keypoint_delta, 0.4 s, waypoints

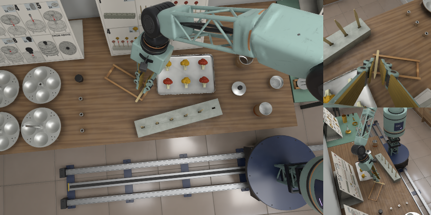R -79 911 214, -22 91 -36, -85 0 52, 19. Base. Camera 1807, 0 99 13, 100 0 0

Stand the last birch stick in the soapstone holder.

R500542499 B500500500
